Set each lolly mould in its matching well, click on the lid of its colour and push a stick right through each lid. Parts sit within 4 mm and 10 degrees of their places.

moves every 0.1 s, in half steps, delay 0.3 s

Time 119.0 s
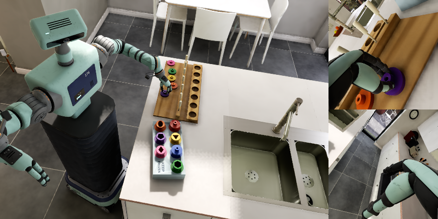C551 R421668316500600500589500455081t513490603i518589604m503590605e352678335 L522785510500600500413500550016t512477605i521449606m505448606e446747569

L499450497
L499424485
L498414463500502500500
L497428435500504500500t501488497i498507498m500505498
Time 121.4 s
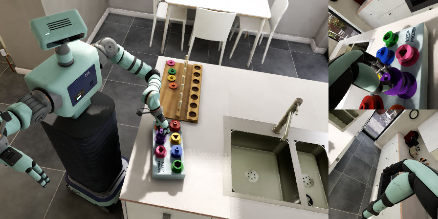C551 R421668316500600500589500455081t513490603i518589604m503590605e352678335 L516763418500600501425500566014t512475604i520450606m505448605e501746503

hold
L497502503
L494506504
L496506505
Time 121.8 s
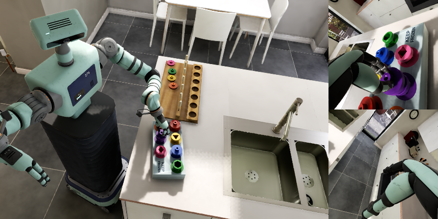C551 R421668316500600500589500455081t513490603i518589604m503590605e352678335 L516763418500600500425500566014t512475604i520450606m505448605e500747503

L497506503
L499512504
L499518502
L499520502
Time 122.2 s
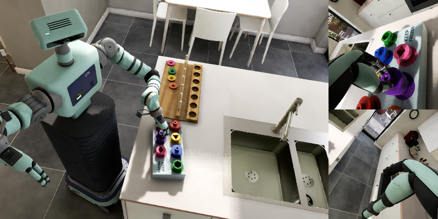C551 R421668316500600500589500455081t513490603i518589604m503590605e352678335 L515765418501600500425500566014t512475604i520450606m505448605e500747503

L499518502
L499520504
L499526504
hold
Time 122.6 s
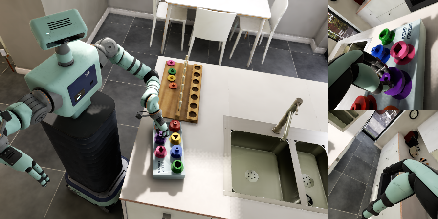C551 R421668316500600500589500455081t513490603i518589604m503590605e352678335 L515768417500600500425500566014t512475604i520450606m505448605e499749504

L501526503
hold
hold
L501512503t502490497i499506498m500505498
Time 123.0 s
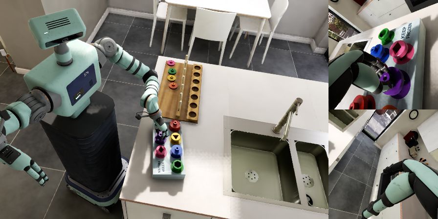C551 R420668316500600500589500455081t513490603i518589604m503590605e352678335 L515769418501600499425501566013t512475604i520450605m505448604e498750504

L501502503t501496499i500502499m500502499
L501500503t500501500i500499500m500499500
L501494503t500501500
L498468506t500502500i500498500m500498500
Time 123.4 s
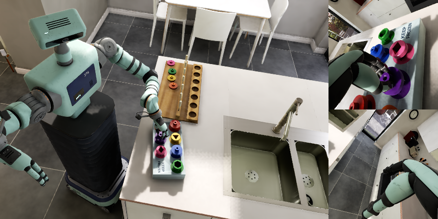C551 R420668316500600500589500455081t513490603i518589604m503590605e352678335 L515769418501600500425501566014t512475604i520450605m505448604e498750504

L499436510500502500500t500502500i500497500m500497500
L502416524500504500500t500505500i500492500m500494500
L506416544500504500500t501507500i499490500m500492501
L512446572500508500500t501505500m500494501e510478558
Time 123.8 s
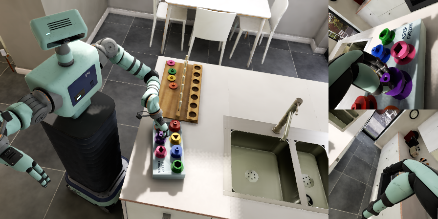C551 R421668316500600500589500455081t513490603i518589604m503590605e352678335 L515766418500600500425500566018t512477604i520448605m505446604e499748504

L519478595500512500500i500496500e491498588
L518498608500512500500e478506602
L518506608502512501500e469506604
L518510608502512501500e459504602
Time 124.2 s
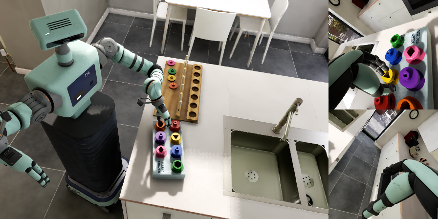C551 R421668315500600500589500455081t513490603i518589604m503590605e352678335 L517751426501600500428501569032t512483604i520439605m505439605e504741510

L519510606502512501500e450504597
L519510606502512501500e446502591
L520510604500512500500e442500584
L518510603500512500500e439498574
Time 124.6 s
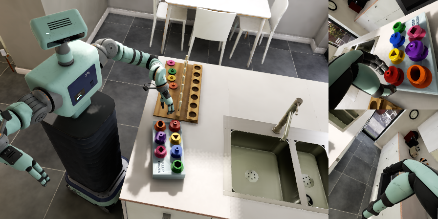C551 R421668316500600500589500455081t513490603i518589604m503590605e351678335 L521752449500600500435501576033t512484604i520438605m505438605e497742532

L519510606502512501500e441496562
L519510606502512501500e442498554
L518510603503512499500e445500545
L518510603503512499500e450498536
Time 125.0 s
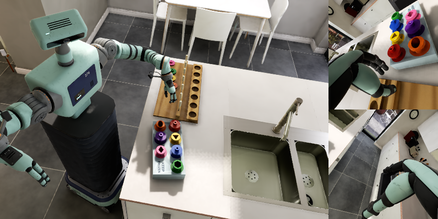C551 R421668316500600500589500455081t513490603i518589604m503590605e352678335 L525755472500600499442501582033t512484604i520438605m505438605e484743551

L518510603502512501500e456498530
L518510603502512501500e464498524
L519512601502512501500e473496518
L519516599502512501500e478496514
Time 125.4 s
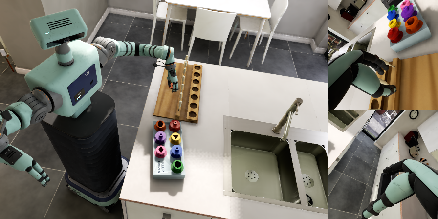C551 R421668316500600500589500455081t513490603i518589604m503590605e351678335 L530757494501600500450501587033t512484604i520438605m505438605e472743561

L517522592502512501500e485500508
L513540574502510501500
L510554552502506501500
L505560529
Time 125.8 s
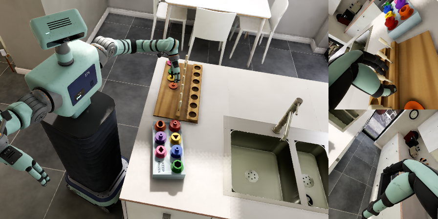C551 R421668316500600500589500455081t513490603i518589604m503590605e352678335 L534760517501600499459501591033t512484604i520438605m505438605e465742565

L502556513
L499532504
L498508499
hold
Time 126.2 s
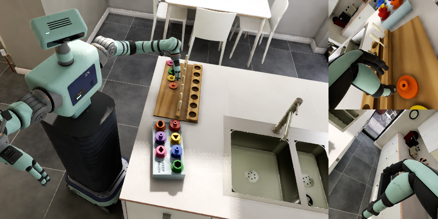C551 R421668316500600500589500455081t513490603i518589604m503590605e352678335 L537771529500600499464501593033t512484604i520438605m505438605e462746564

hold
L496518499
L494536498e491526482
L496542499
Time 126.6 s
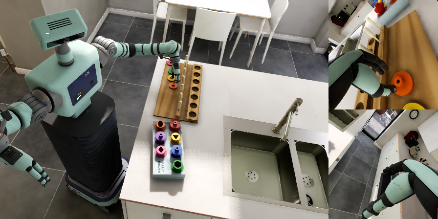C551 R421668316500600500589500455081t513490603i518589604m503590605e352678335 L537775529500600500463500593033t512484604i520438605m505438605e461748563

L498538499
L498522499
L498506499
hold
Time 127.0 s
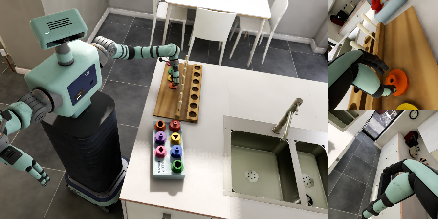C551 R421668316500600500589500455081t513490603i518589604m503590605e352678335 L536782529500600500463500593033t512484604i520438605m505438605e460753560

hold
Lt500497500i500503500m500503500
Lt500495500i500505500m500505500
Li500505500m500505500
Lt500496500i500505500m500505500
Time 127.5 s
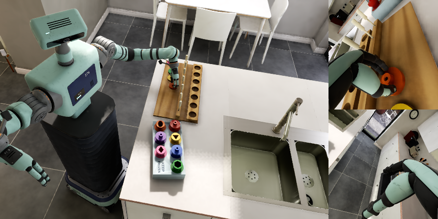C551 R421668316500600500589500455081t513490603i518589604m503590605e352678335 L536785529500600500463500593033t512484604i520438605m505438605e459754559

L500496500500502500500t500496500i500505500m500505500
Lt500496500i500505500m500505500
Lt500496500i500505500m500505500
Lt500499500i500505500m500505500
